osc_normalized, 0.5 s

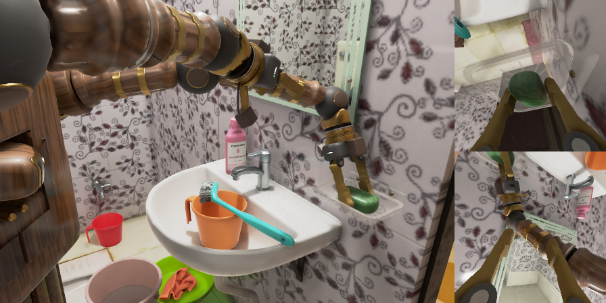R 514 254 1069, 44 79 -42, -87 49 0, 60. L 694 293 834, 29 -37 -88, 77 64 -1, 52. Camera 505 -369 1182, -13 92 -36, 99 14 0

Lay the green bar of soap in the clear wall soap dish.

[0.000, 0.000, 0.000, 0.000, 0.000, 0.000, -0.19, -0.007, 0.001, 0.001, -0.006, -0.008, 0.011, -0.23]
